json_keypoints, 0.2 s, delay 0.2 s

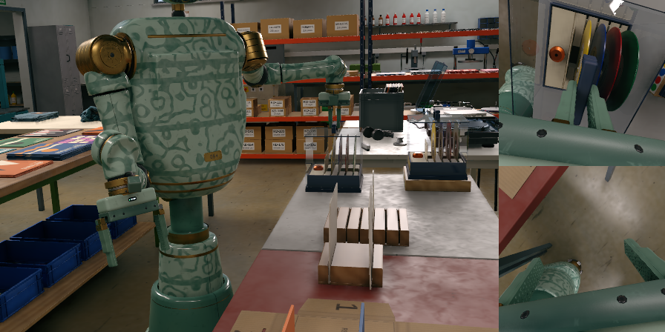R 374 -376 132, 30 0 -96, 0 -100 0, 110. L -10 692 230, 0 0 -100, 82 57 0, 16. Base. Camera 1324 -907 524, -74 65 -21, 67 75 -4
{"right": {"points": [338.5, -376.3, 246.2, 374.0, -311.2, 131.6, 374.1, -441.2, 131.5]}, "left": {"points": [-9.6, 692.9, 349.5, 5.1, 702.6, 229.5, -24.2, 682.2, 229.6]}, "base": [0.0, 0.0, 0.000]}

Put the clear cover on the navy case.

{"right": {"points": [338.8, -376.6, 246.0, 374.2, -311.5, 131.4, 374.3, -441.5, 131.3]}, "left": {"points": [-10.4, 692.6, 349.1, 14.3, 709.0, 229.1, -34.8, 675.0, 229.2]}, "base": [-0.1, 0.2, 0.000]}
